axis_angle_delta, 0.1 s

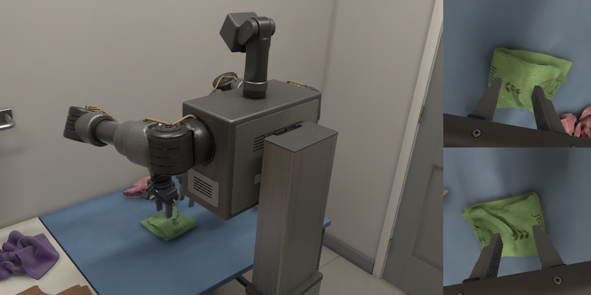R 393 -59 909, 9 15 -99, -100 -3 -9, 42. L 390 45 908, 10 -14 -99, 99 4 9, 42. Base. Camera -666 824 1755, 65 -64 -41, -69 -72 4

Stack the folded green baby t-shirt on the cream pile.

right position: -1.8 0.0 -2.1; rotation: 0.04 -1.00 0.00 1.6
left position: -1.8 0.0 -2.1; rotation: 0.04 -1.00 0.00 1.6
base: 0.0 0.0 0.0
